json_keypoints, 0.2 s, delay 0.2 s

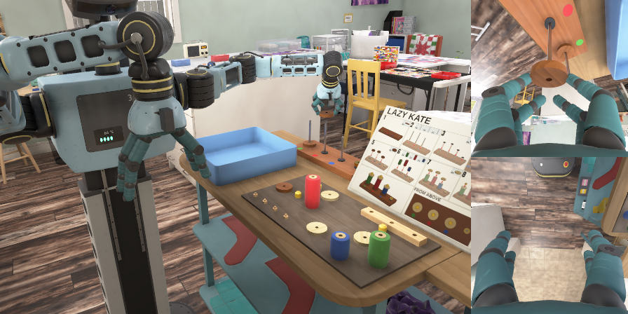R 508 -43 1154, 0 0 -100, 0 100 0, 112, tips 19 -66 131, 19 66 131, -19 66 131, -19 -66 131. L 26 798 1025, -43 34 -84, -61 -79 0, 47, tips 18 31 131, 19 -33 131, -19 -13 127, -19 13 127. Base. Camera 1049 -229 1408, -80 48 -37, 53 85 -5
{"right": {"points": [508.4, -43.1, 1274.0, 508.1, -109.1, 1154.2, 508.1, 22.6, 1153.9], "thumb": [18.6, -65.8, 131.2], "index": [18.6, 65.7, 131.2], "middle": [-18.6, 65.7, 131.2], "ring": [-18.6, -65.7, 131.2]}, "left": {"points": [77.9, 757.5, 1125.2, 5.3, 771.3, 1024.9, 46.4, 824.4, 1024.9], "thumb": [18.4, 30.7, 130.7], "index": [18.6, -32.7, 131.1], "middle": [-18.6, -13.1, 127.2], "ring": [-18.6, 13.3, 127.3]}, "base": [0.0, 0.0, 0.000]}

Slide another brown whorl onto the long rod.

{"right": {"points": [508.2, -42.8, 1274.1, 508.1, -108.8, 1154.2, 508.1, 22.9, 1154.1]}, "left": {"points": [78.1, 757.2, 1087.4, 10.2, 776.8, 986.9, 42.3, 818.2, 986.9], "thumb": [18.4, 18.0, 128.4], "index": [18.6, -12.2, 126.8], "middle": [-18.6, -12.4, 127.4], "ring": [-18.6, 12.5, 127.5]}}
